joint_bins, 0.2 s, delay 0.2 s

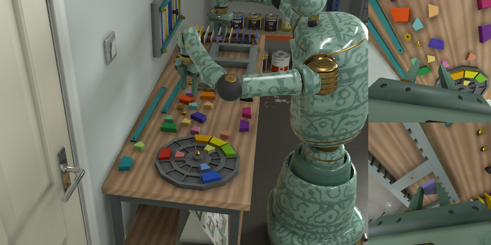R joints 131 77 -112 90 -124 116 -94, 490 -511 152, 0 -2 -100, 92 -38 1, 32. L joints 99 18 -71 80 131 -133 -20, 579 86 150, 0 -1 -100, -78 63 0, 47. Torso joints 207. Base. Camera 397 1651 973, 11 -84 -53, -99 -12 -1

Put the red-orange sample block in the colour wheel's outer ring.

128 128 128 128 128 128 128 43 128 128 128 128 128 128 128 109 128 134 137 124
